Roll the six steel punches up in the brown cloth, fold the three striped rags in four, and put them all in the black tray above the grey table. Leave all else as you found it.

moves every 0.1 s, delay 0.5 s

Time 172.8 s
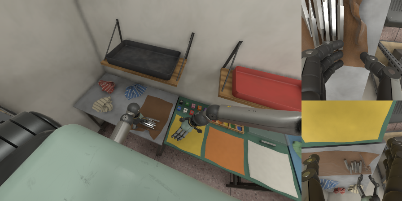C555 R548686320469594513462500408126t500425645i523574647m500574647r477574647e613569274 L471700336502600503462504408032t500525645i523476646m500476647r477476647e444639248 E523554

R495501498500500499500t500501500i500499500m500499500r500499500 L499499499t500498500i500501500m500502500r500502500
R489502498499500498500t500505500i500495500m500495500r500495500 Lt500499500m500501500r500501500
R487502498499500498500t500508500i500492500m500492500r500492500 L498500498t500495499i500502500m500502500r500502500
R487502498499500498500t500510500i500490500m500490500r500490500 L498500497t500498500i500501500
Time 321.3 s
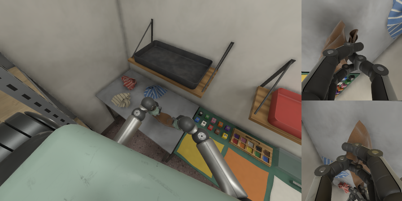C555 R544678330506588547450543425000t500496643i523492642m500513650r477493642e581634222 L510678351526590535508462592000t500502642i523512641m500486650r477509641e446639256 E523554

hold
R500497499 L499496499
R500491499e495494498 L499490499e504493498
R499482498e496485498 L500482499e504484499
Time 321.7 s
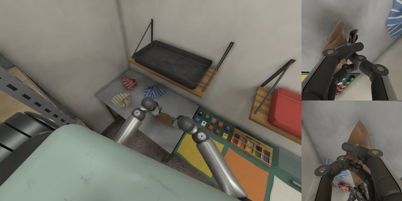C555 R544678330506588547450543425000t500496643i523492642m500513650r477493642e581634222 L509678351526590535508462592000t500502642i523512641m500486650r477509641e446639256 E523554

R499475498e497480500 L500476498e502479501
R500473498e496480500 L499473499e502479501
R499474499e496480500 L499474499e502479501
R499477499e499480501 L500477499e501479502
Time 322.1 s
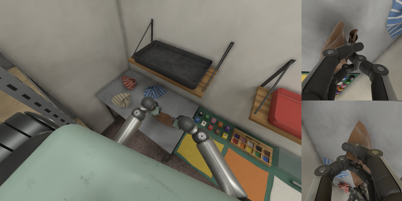C555 R545677330506588547451543425000t500496643i523492642m500513650r477493642e580635222 L509677351526590535508462592000t500502642i523512641m500486650r477509641e447639255 E523554

R500481499e501479502 L499480499e500480501
R500487499e504480501 L499486499e499481501
R500494499e502489501 Le499490501
Re500498501
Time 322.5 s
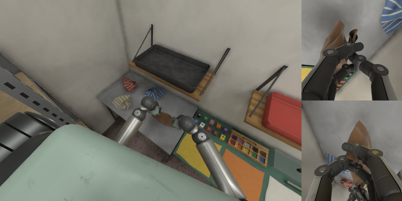C555 R544676329505588547450543425000t500496643i523492642m500513650r477493642e578635221 L509676351526590535508462592000t500502642i523512641m500486650r477509641e447639255 E523554

hold
hold
hold
hold
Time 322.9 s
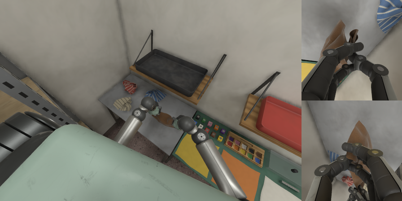C555 R544678330506588547451543425000t500496643i523492642m500513650r477493642e580635222 L509678351526590535508462592000t500502642i523512641m500486650r477509641e447639255 E523554

L500498499
hold
hold
hold
